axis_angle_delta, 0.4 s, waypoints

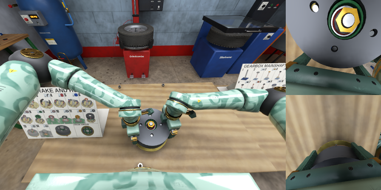R 336 -128 86, -1 1 -100, -99 -15 0, 110. L 308 47 92, 0 1 -100, -99 -16 0, 110. Base. Head 0 50. Camera 131 0 583, 64 0 -77, 0 -100 0

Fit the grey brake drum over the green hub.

right position: 0.0 0.8 0.5; rotation: -0.70 -0.29 0.65 1.5
left position: 0.1 -0.8 0.3; rotation: -0.56 -0.38 0.73 1.0; gripper: 11.0
